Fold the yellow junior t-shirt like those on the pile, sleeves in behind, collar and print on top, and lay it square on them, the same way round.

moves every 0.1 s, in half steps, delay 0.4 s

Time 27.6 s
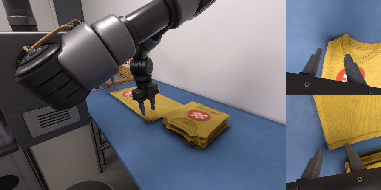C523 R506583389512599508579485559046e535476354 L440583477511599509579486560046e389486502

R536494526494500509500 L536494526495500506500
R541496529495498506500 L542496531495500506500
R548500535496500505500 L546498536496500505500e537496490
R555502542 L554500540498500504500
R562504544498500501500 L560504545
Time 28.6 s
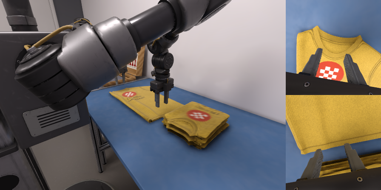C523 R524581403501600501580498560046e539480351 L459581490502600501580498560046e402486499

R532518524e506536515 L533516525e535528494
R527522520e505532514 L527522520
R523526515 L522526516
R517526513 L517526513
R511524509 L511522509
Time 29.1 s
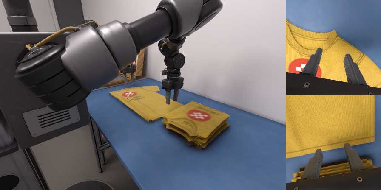C523 R537583413500600500580500560046e537485358 L472583500500600500580500560046e415490495

R506514505 L505514504
hold
L500500500
hold
hold
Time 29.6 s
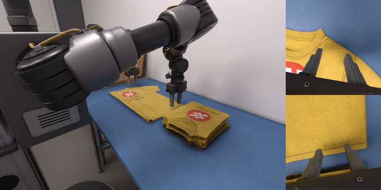C523 R543589417500600500580500560046e538492362 L478589505500600500580500560046e421496494

R499508496 L502508499
R497520490 L504522495
R497526490 L504526492
R498518494 L504518495
R499510498 L502510499
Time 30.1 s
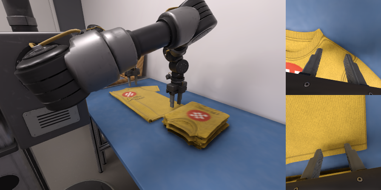C523 R544590418500600500580500560046e538492362 L478590505500600500580500560046e422497494

R497504500 L500506500
R500504500 L500506500
R500506500 L500506500
R500508500 L500506500
R500506500 L500506500
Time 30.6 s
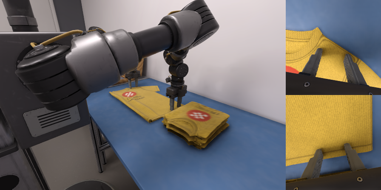C523 R543595416500600500580500560046e539495361 L479595504500600500580500560046e423500494

R500506500
hold
hold
R500508500
R500506500
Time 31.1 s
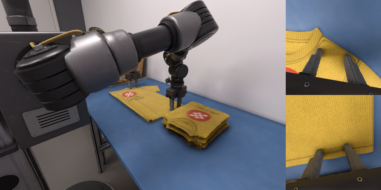C523 R543596416500600500580500560046e539496362 L479596504500600500580500560046e423501494

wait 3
R500506500500500500495 L499506498500500500495
R499506498
L497506500
R499506498
R499506498498500501496 L497506500500500500496
R496506498
L497506500
hold
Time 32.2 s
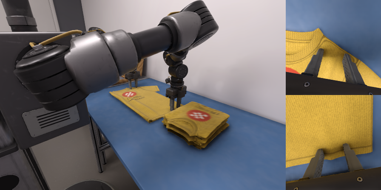C523 R543596416500600500580500560041e539496362 L479596504500600500580500560041e423501495

R498506497501500502496 L496508498500500500496
hold
R498506497 L497506500
L497506500
R499506498500500500496 L496506498500500500496
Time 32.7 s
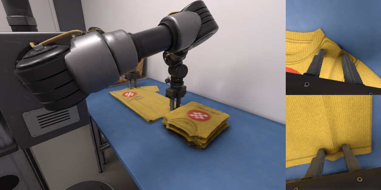C523 R543596416500600500580500560037e539495362 L479596504500600500580500560037e423501495

R498506497
L497508500
R499506498 L497506500
R498506497498500501496 L496506498498500501496
R496506498 L496508498
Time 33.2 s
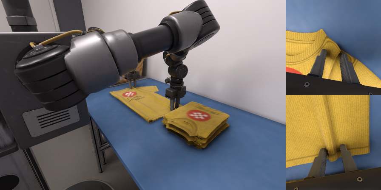C523 R542596415500600501580500560029e540495361 L478596503500600500580499560029e422501495

hold
R499506498 L496506498
R498506497500500500495 L494506499500500500496
L494508499
R499506498
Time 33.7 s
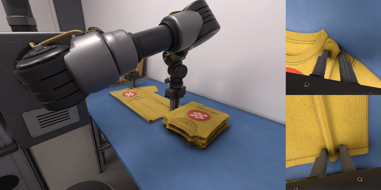C523 R542596415500600500580500560025e540495361 L478596503500600500580500560025e422501495

R499506498 L497506500
R496506498498500501496 L496506498501500502496
L496508498
R499506498 L497508500
R499506498500500500500 L496506498498500501500
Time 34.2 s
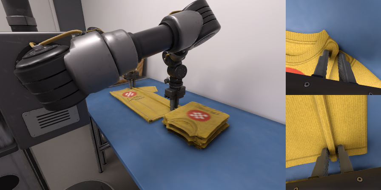C523 R541596415500600500580500560020e540495360 L477596502501600500580499560021e421501496

R498506497500500500496 L494506499498500501495
hold
R498506497 L497508500
hold
R496506498498500501494 L494508499500500500494
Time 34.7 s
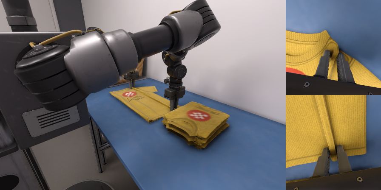C523 R541596414500600500580500560016e540495360 L477596502500600500580499560017e421500496

R495506496498500501494 L493506498500500500494
R495506496 L493508498
R495506496500500500500 L493508498
R496506495 L493508498
hold
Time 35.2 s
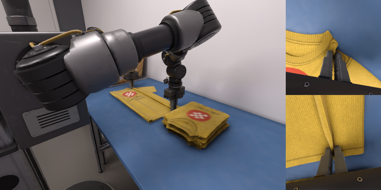C523 R540596414500600500580500560005e540495360 L476596502501600500580499560004e420500496

L496506498
hold
L497508500
hold
hold
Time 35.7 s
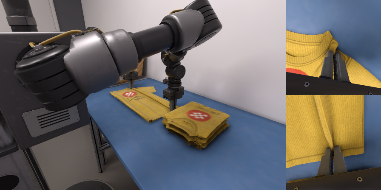C523 R539596413500600500580500560005e540495359 L475596501501600500580499560004e419500497

R500508500
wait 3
R499506498
R499504498 L497504500
R499500498 L496500501
R499494498 L494494499500500503500
R498490497 L494490499
R496486495 L495486496
R495484494 L493484498
R494480495 L492480496
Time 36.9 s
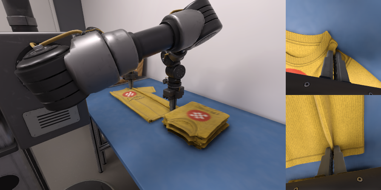C523 R539595413500600500580500560005e540495359 L475595501501600500580500560004e419500497

R491478494 L491480494
R490476493 L490478493
R487476489 L487474489498500501500
R486474491 L487472489
R486474491 L486474491
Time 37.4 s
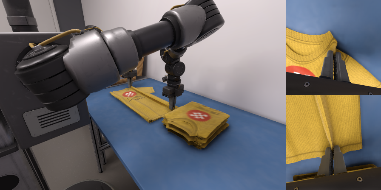C523 R538591412500600500580500560004e540492358 L473591500500600500580500560004e417498497

R485474489 L486474491
R486474488 L485474489
R486474488 L485474489
R486474488 L485472489
R485472489 L486472488
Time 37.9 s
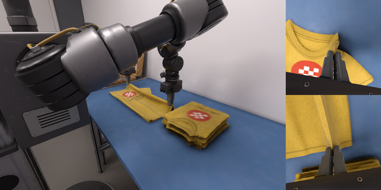C523 R535585410500600500580500560004e540487355 L470585498499600499580501560004e413494498

R483472487498500501500 L483472487
R483472487 L483472487
R483472487 L483472487
R483472487 L483472487e483476497
R483474487 L482472489
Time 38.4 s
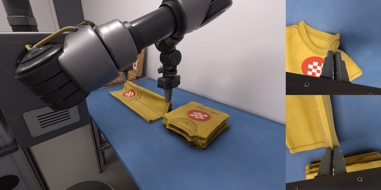C523 R531578407500600500580500560004e540482351 L466578495499600499580501560004e409489498

R482472486 L481474487
R481474484 L482474486
R481474487 L482474486e482472493
R481474487 L482474486e483464487
R481474484 L479474485e482468489
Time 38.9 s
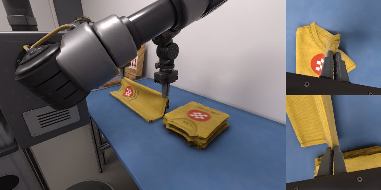C523 R527571404500600500580501560004e539477348 L462571492499600500580501560004e404484498

R481476484 L479476485
R479478485 L479476485
R481478487 L481478484
R482480486e491478487 L481480484
R481482484 L479480485
